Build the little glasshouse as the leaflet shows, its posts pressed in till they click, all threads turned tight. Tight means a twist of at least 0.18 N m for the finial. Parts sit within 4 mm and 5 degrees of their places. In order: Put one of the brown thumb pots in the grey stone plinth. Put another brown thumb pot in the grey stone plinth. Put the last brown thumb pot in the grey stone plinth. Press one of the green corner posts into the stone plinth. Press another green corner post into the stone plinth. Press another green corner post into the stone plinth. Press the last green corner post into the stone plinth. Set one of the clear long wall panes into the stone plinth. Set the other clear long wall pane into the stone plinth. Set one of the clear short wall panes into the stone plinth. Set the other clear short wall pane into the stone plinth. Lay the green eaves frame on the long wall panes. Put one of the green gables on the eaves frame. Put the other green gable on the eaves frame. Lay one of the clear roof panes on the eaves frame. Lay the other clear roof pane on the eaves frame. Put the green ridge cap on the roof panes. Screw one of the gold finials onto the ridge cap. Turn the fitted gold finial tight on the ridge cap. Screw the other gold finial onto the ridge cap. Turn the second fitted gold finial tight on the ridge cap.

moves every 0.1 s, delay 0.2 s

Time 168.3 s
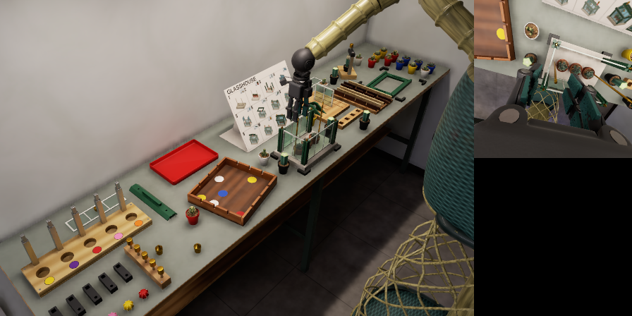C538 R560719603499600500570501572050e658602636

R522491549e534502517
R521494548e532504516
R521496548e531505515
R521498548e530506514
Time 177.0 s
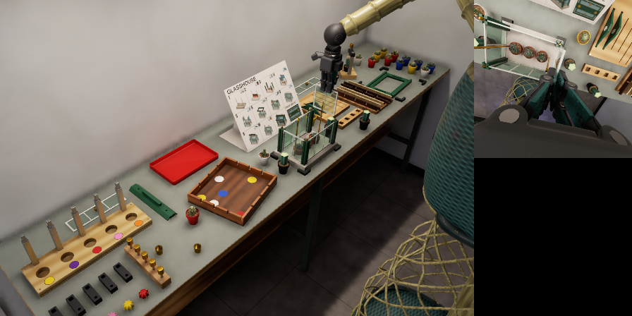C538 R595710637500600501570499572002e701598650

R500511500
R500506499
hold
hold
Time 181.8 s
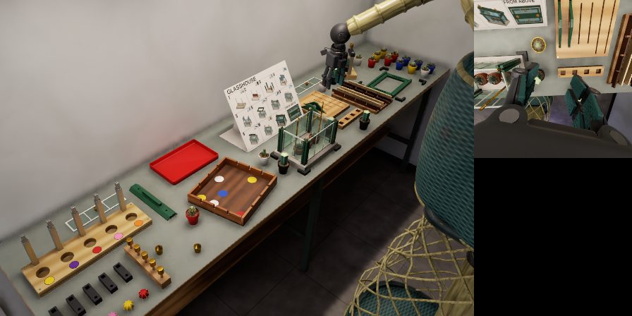C538 R615723679500600500592500540060e722607661

B544497432
B542497435
B538498441
B531498452
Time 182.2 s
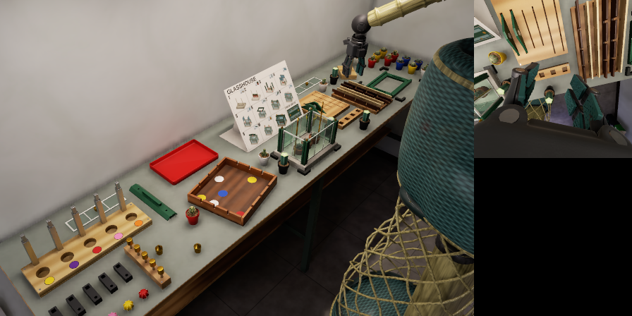C538 R642723703500600500598500522060e741608665

R498498498 B522499464
B513499480
R497498498
R497499498
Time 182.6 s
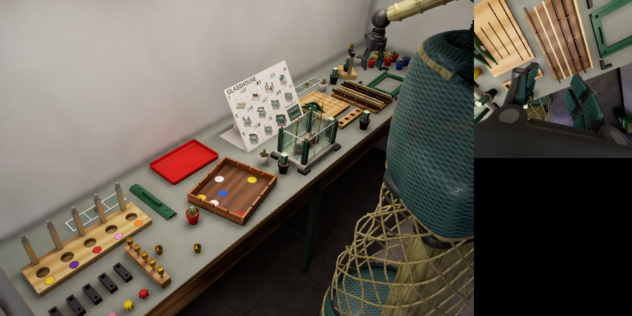C538 R668723719500600500600500506060e760608666

hold
hold
hold
hold
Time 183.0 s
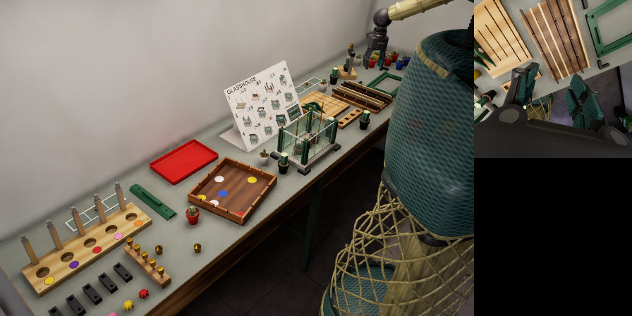C538 R668723719500600500600500506060e759607667

hold
hold
R507500505500501500500
R517500512500503500500
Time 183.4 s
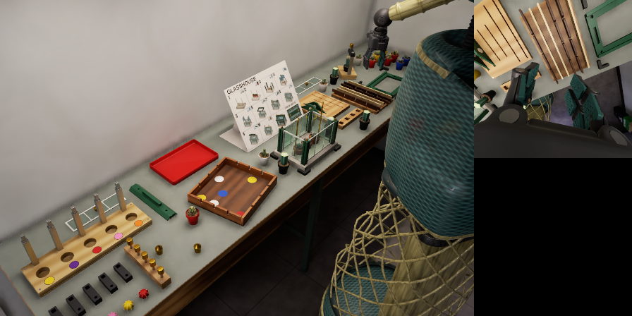C538 R668723719500600500600500506060e759607666

R527500519500506500500e516505496
R535500525500509500500e519507495
R540501528500512500500e519508495
R541502529500514500500e518507495
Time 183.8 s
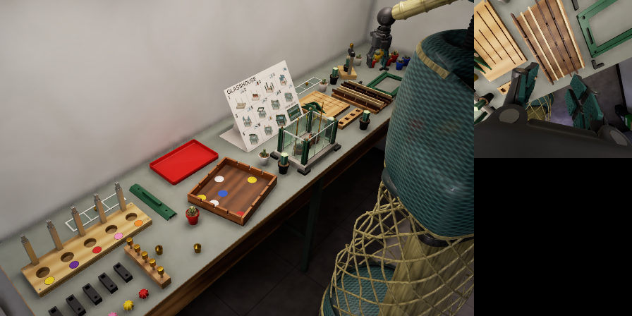C538 R677723726500600500600500499060e765609665

R541503530500515500500e516509497
R541505530501515499500e513510498
R541508530501516499500e511510498
R540511529500517500500e508512500
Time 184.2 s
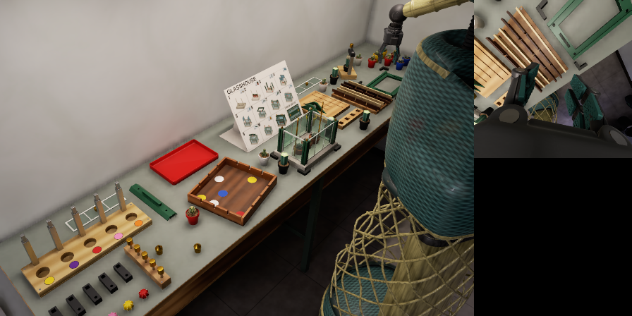C538 R695724739500600499598500478060e773613663

R540514529500517500500e506513502
R539518528501516499500e504515503
R536524526501515499500e501518505
R533529523501514500500e499520507
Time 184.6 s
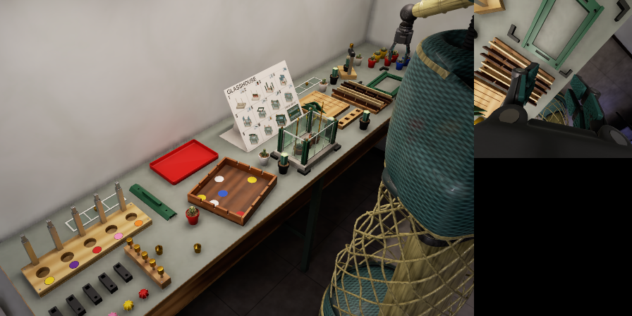C538 R713730752500600499589500454060e775620664

R527536520501512500500e496523509
R520541515501510499500e494527510
R511540509501506499500
R505534504501503500500
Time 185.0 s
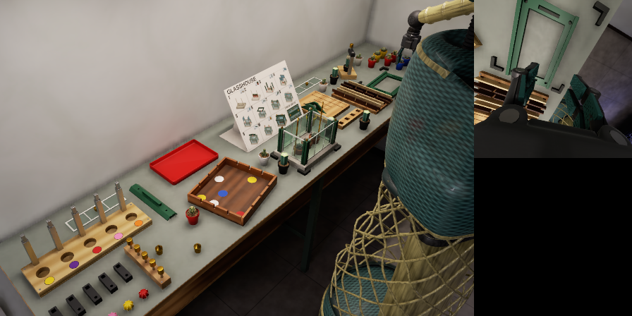C538 R727744762500600499578500437060e774630668

R501526500
R499519499
R498509499
hold
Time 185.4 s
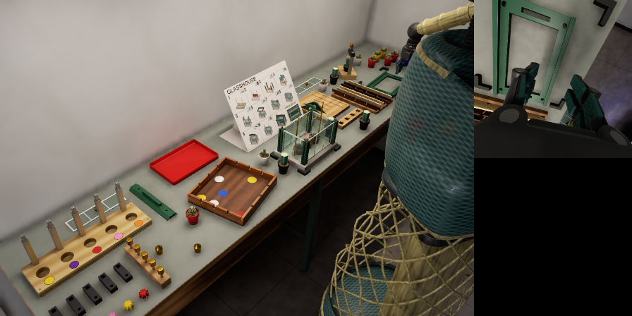C538 R730758764500600500575500434060e771637670

hold
R500499499
hold
R499505499500500500488
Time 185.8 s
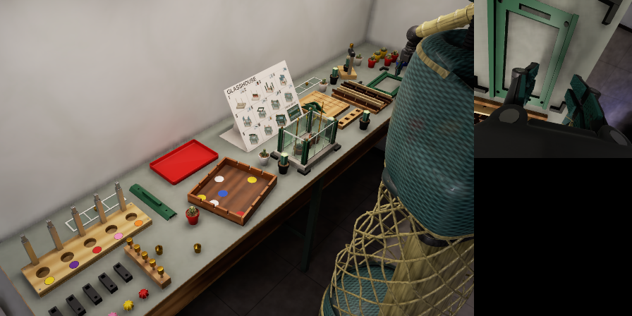C538 R729760764500600500575500434060e771637670

R498515499500500499500
R498525499e493515505
R498531499500501499500e493521506
R499531498
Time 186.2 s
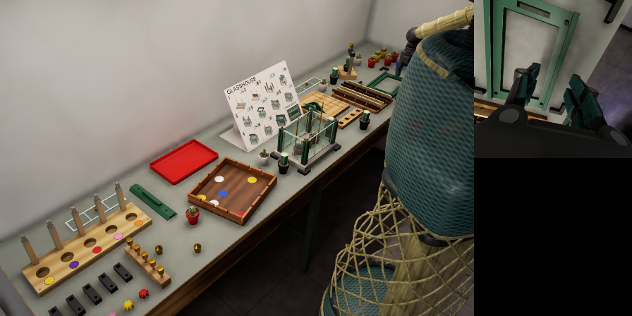C538 R729764763501600500575500434048e769641672

R500525499
R500515500
R499505499
hold
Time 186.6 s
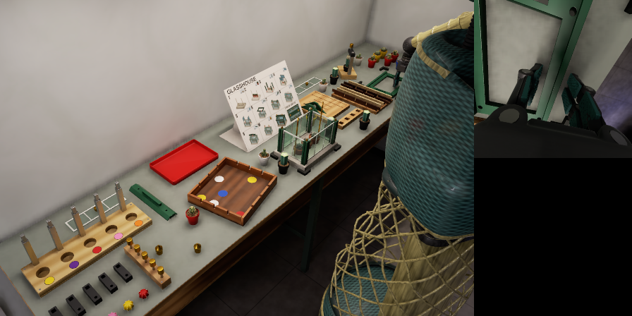C538 R729777763501600500574499433048e766648674

hold
R500499500500500500460
R500500500500500500460
R499500499500500500460
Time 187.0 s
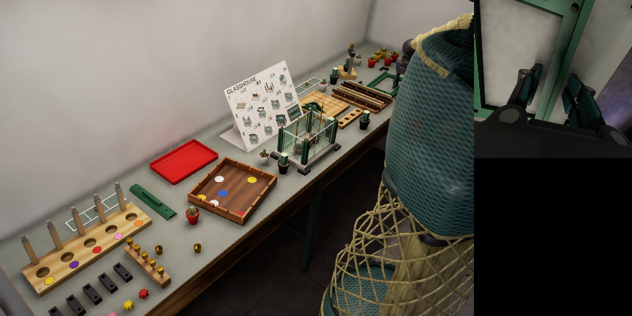C538 R729777763501600500574499433048e766648674

R499499499500500500463
hold
hold
R500495500
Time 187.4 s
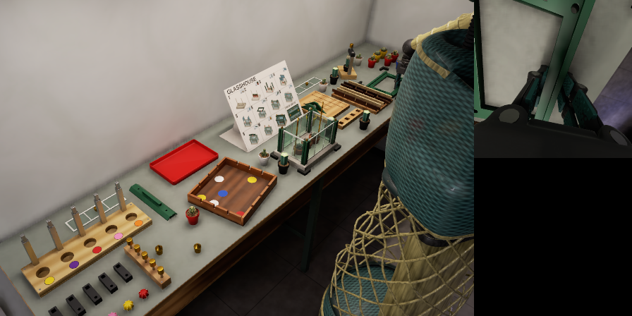C538 R729777763501600500574499433029e766648674

R500489500
R499482500
R498476499
R498474499
R499479499
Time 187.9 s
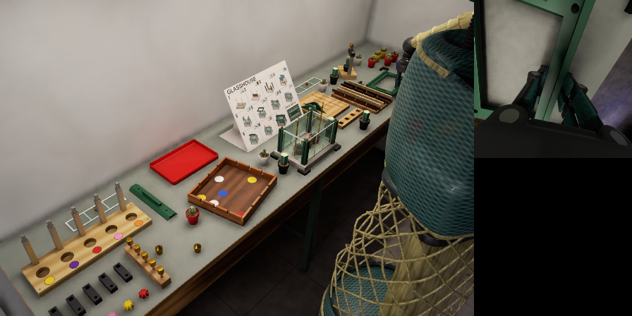C538 R729773763502600499574498433029e767644673

R500487500e506495497
Re505500498
hold
hold
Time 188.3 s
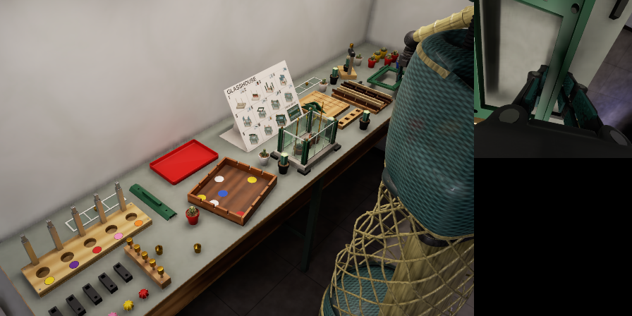C538 R729766763502600499574498433029e769641672

hold
R499497499502500501500
R499496499
R499488499
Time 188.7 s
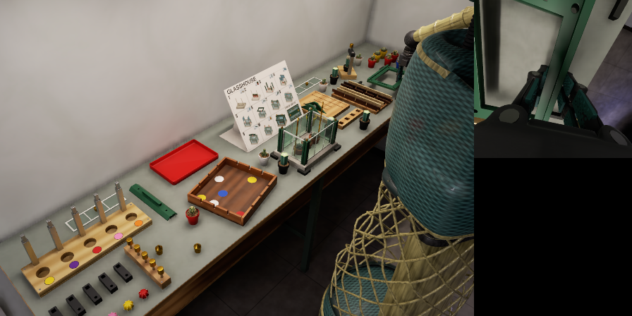C538 R729766763502600500574498433029e769641672

R498477498500499501500
R495464495500496501500e510481493
R492454492501493500500e512474490
R487450487501488500500e513473489
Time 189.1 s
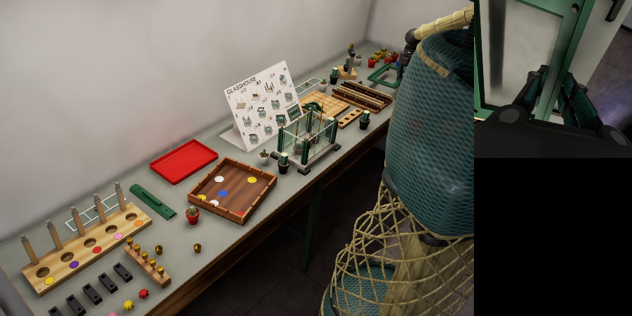C538 R729760763501600500575499434029e771635670

R483451482500485501500e514473487
R479456478500483501500e513475487
R477462476500482501500e510477488
R476468475500481501500e508482490
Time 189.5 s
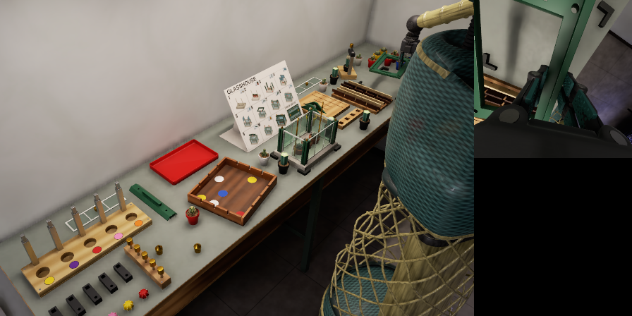C538 R724742758501600501585499447029e775626666

R475472475500482501500e508486491
R475477474500482500500e505488493
R474480474500482500500e503489494
R474483474500482501500e503491495
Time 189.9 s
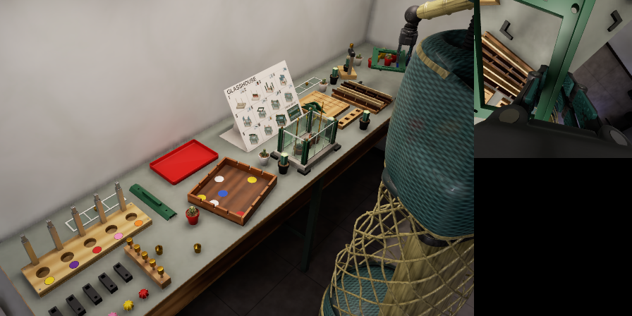C538 R713727746501600501597499477029e779616660

R475484474500481501500e502492496
R475486474500481501500e501493497
R475487474500482501500e499494498
R475489474500482501500e498495499
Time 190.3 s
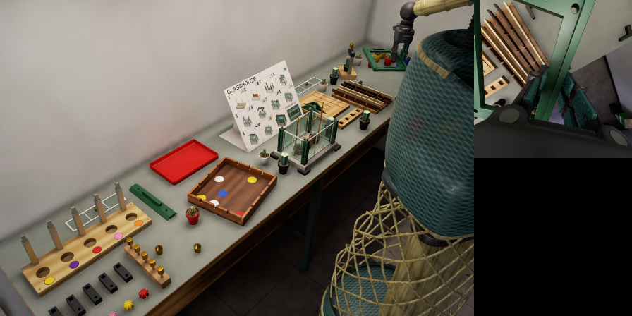C538 R702720735502600502600498506029e780611658

R475490474499482501500e498496499
R475490474499482501500e496496500
R475491474500482501500e496495500
R475492474500482501500e495496501
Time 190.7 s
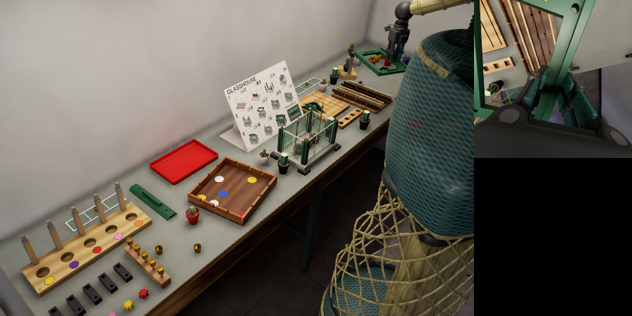C538 R691716724501600502594498533029e778608658

R474493473499482501500e493497502
R473494473499482501500e491497503
R473494473499482501500e490495503
R473495471499482501500e489496504
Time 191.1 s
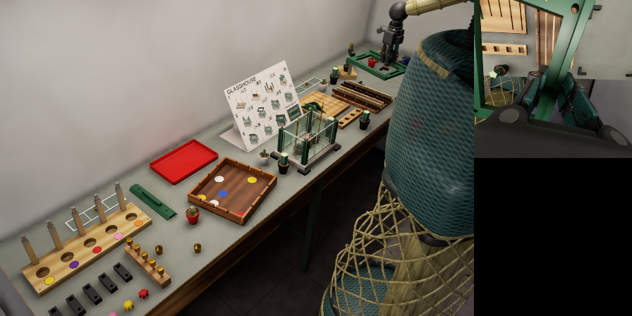C538 R680714713501600502581498559029e775606659

R471495470500482501500e488496504
R470496469500482501500e486497505
R468496467499482501500e483497506
R466497465499482501500e478496507
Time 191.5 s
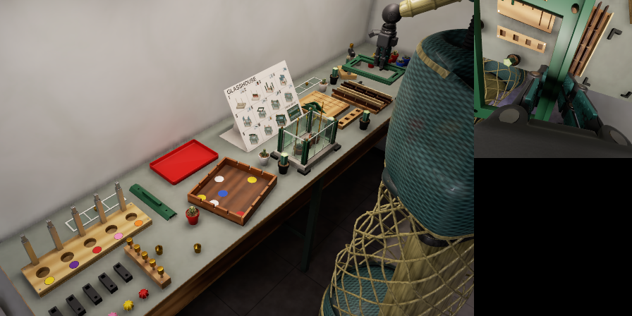C538 R668712700501600503561497579029e769603661

R465497464499483501500e476495507
R468497467499486501500e475496507
R473498472499489500500e478497506
R480499479499493500500
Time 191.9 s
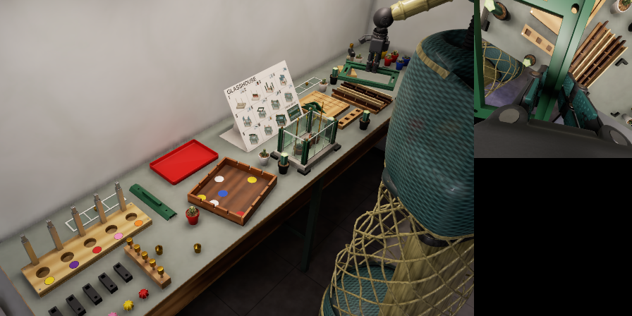C538 R653711685500600503538497592029e758600664

R486499485499495501500
R493498492
hold
hold
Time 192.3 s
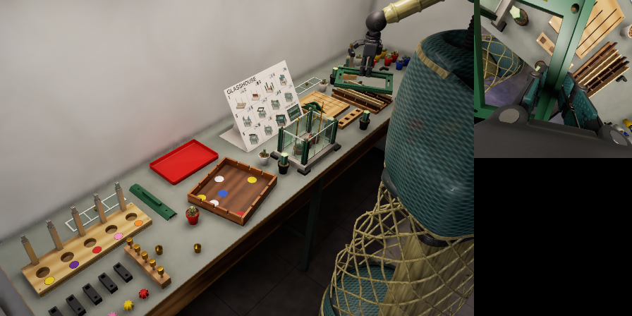C538 R645711677500600503529497596029e752599665

R500499500498500500500
hold
hold
B500500501
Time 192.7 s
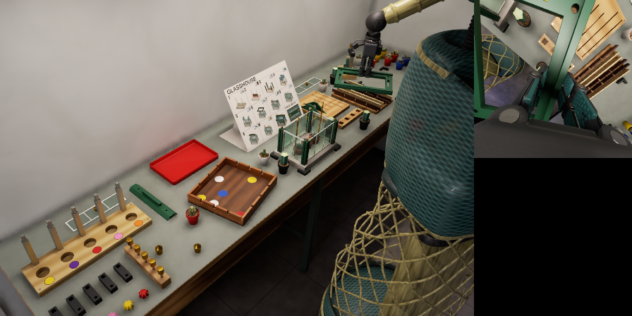C538 R645712677500600502528498596029e752599665

B500500509
B500500523
R498499499 B500500538
R496499499 B501500551
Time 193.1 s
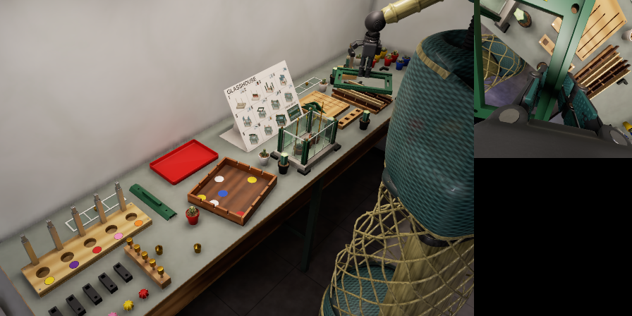C538 R644711676499600502527498596029e751600666

B501500561
R498498499 B500500568
B500500569
R500498498499500500500 B501500565
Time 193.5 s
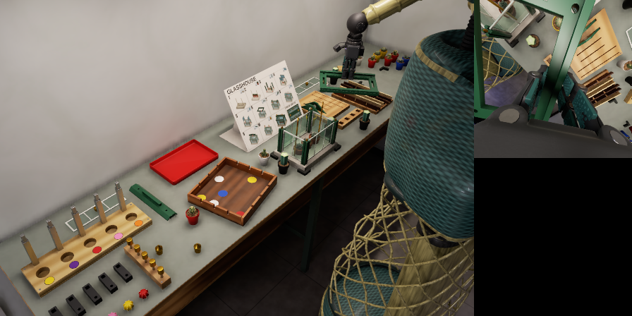C538 R616712669499600502510498599029e719599679

B501500559
B501500549
B501500535
R502498500 B501500519
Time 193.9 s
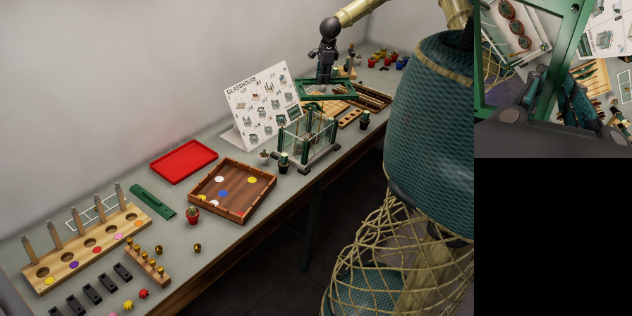C538 R588712655499600502491498600029e689599684

hold
R502498501
hold
hold
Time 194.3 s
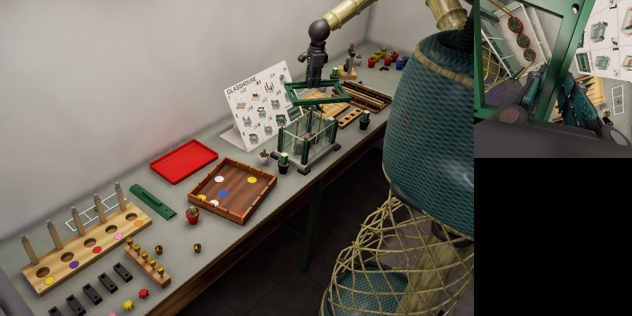C538 R581712651499600502486498599029e684599685

hold
hold
hold
hold
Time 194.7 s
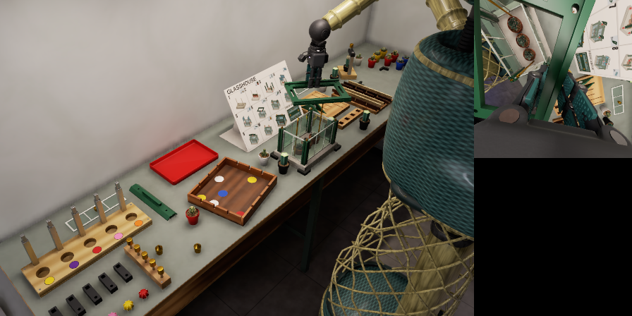C538 R582712652499600502486498599029e684599685

hold
hold
R496498494499497500500
R491498488499493500500
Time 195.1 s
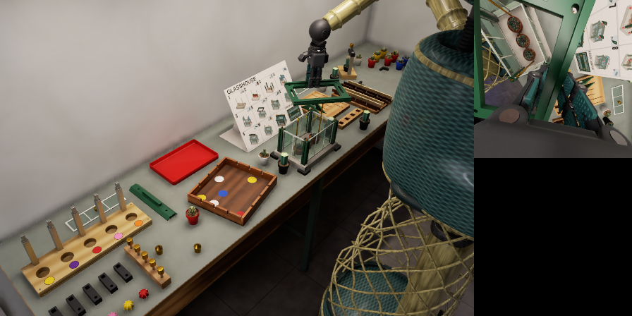C538 R582711652499600502486498599029e684599685

R488499484499489500500
R486499482500487500500e482502498
R486498482500485500500e482503498
R486498482499484500500e482503497
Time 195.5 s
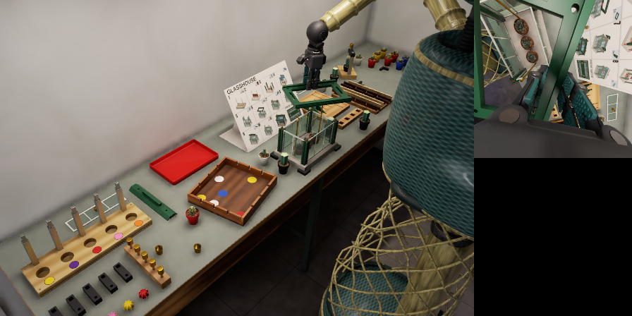C538 R577712646499600502471498596029e678599684

R487499483499483500500e483504497
R487499483499483500500e484505498
R486499482499484500500e483505498
R486499482499484500500e481505497
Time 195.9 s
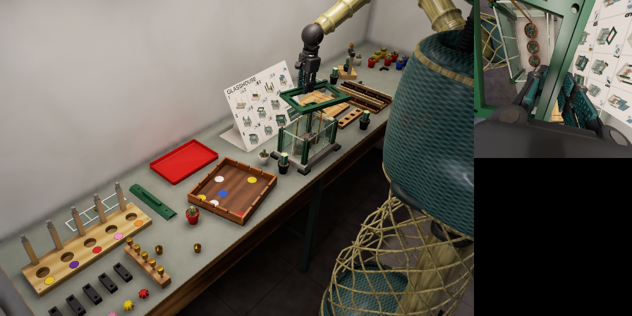C538 R571712638499600502447498585029e670600683

R487503482499486500500e480506496
R488506484499489500500e481506496
R492510489499493500500e484507497
R496512495e490508500
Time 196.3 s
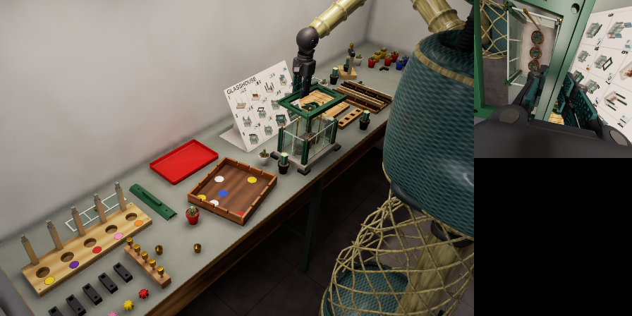C538 R566713632498600501431498573029e663602682

R500508498e495507501
Re498503501
hold
R500498499500500499500
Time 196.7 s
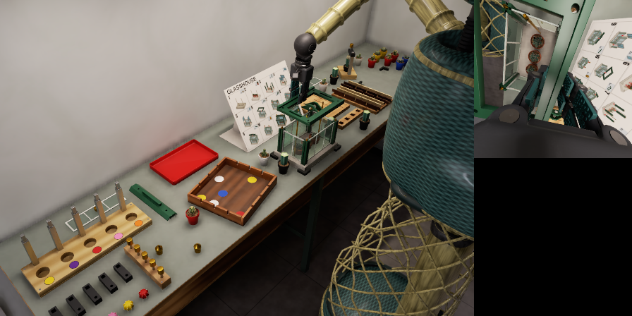C538 R564717630498600501429498570029e659604681

R500500500
R501508500500499498500e496507501
R501518500e492512502
R501529500e489516503
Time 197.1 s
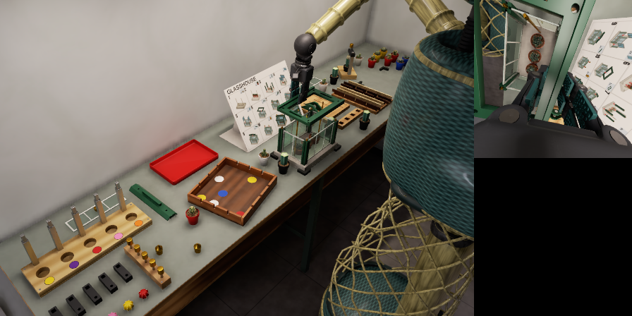C538 R564719630499600502428498569029e658605681

R500535500e487519503
R500532500e488518502
R500525500e491515502
R501518499e494512502
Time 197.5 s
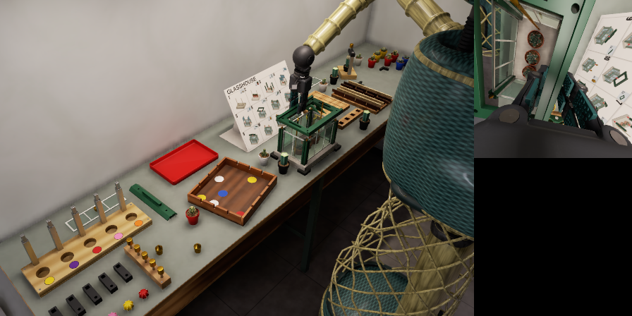C538 R564733630499600502428498569029e652612682

R501514499
R500506499
R500501499
hold
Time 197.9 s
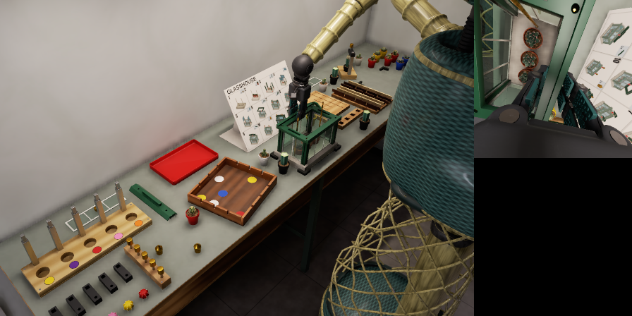C538 R564740630499600501428499569029e650616683

hold
R500500499501500500517
hold
hold
hold
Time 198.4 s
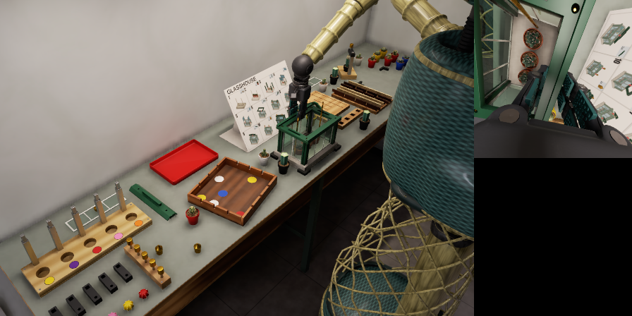C538 R564740630499600501428498569032e650616683

hold
hold
hold
R500490500
R501479502500501500504
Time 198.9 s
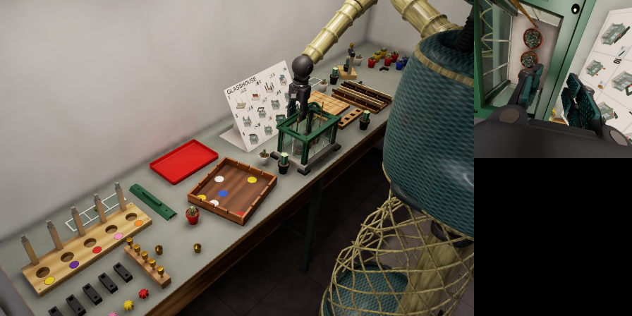C538 R564740630499600502428498569046e650616683

R505472512500505500500e521487504
R510472523500510500500e530488507
R514481531499515500500e532491508
R515491535499518499500e530495508
